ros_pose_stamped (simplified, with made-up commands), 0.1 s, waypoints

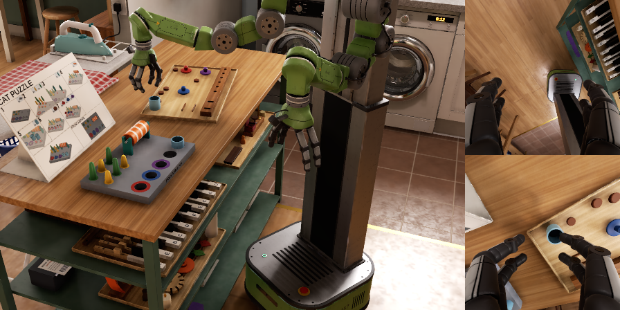R 440 -519 117, 1 0 -100, -96 -27 -1, 55, tips 18 -35 147, 18 35 147, -18 35 146, -18 -35 146. L 423 309 226, 0 0 -100, 0 -100 0, 126, tips 18 74 147, 18 -74 147, -18 -74 147, -18 74 147. Base. Camera 1307 1260 1016, -49 -69 -53, -82 58 1
right_pose: {position: {x: 0.4404, y: -0.5187, z: 0.1165}, orientation: {x: -0.798, y: 0.602, z: -0.003, w: 0.003}}
right_gripper: {position: 0.0547}
right_thumb: {thumb_x: 0.0184, thumb_y: -0.0354, thumb_z: 0.1466}
right_index: {index_x: 0.0184, index_y: 0.0352, index_z: 0.1465}
right_middle: {middle_x: -0.0184, middle_y: 0.0354, middle_z: 0.1463}
right_ring: {ring_x: -0.0184, ring_y: -0.0354, ring_z: 0.1462}
left_pose: {position: {x: 0.4233, y: 0.3089, z: 0.2262}, orientation: {x: -1.000, y: 0.000, z: 0.001, w: 0.001}}
left_gripper: {position: 0.1261}
left_thumb: {thumb_x: 0.0184, thumb_y: 0.0740, thumb_z: 0.1466}
left_index: {index_x: 0.0184, index_y: -0.0741, index_z: 0.1465}
left_middle: {middle_x: -0.0184, middle_y: -0.0741, middle_z: 0.1465}
left_ring: {ring_x: -0.0184, ring_y: 0.0741, ring_z: 0.1465}
base: {forward: 0.0000, left: 0.0000, turn_left: 0.000}

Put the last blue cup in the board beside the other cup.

right_pose: {position: {x: 0.4241, y: -0.5237, z: 0.1023}, orientation: {x: -0.805, y: 0.594, z: -0.002, w: -0.002}}
right_gripper: {position: 0.0541}
right_thumb: {thumb_x: 0.0187, thumb_y: -0.0354, thumb_z: 0.1466}
right_index: {index_x: 0.0184, index_y: 0.0353, index_z: 0.1466}
right_middle: {middle_x: -0.0184, middle_y: 0.0357, middle_z: 0.1463}
right_ring: {ring_x: -0.0184, ring_y: -0.0353, ring_z: 0.1463}
left_pose: {position: {x: 0.4238, y: 0.3097, z: 0.2257}, orientation: {x: -1.000, y: 0.000, z: 0.000, w: 0.001}}
base: {forward: -0.0005, left: -0.0006, turn_left: 0.000}
